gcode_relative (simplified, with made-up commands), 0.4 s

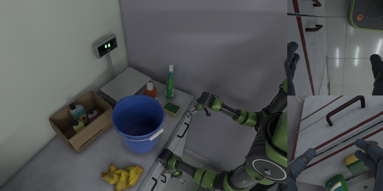R 467 -143 1032, 42 12 -90, 23 94 24, 71, tips 0 -45 146, 12 44 147, -12 44 147. L 363 221 804, 0 0 -100, -100 0 0, 126, tips 0 75 145, 12 -74 147, -12 -74 147. Camera 208 623 2064, 45 -50 -74, -79 -62 -5

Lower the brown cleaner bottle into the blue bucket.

T1 G91 G1 X45.1 Y23.1 Z60.7 A-4.8 B-3.0 C15.5 S71.2
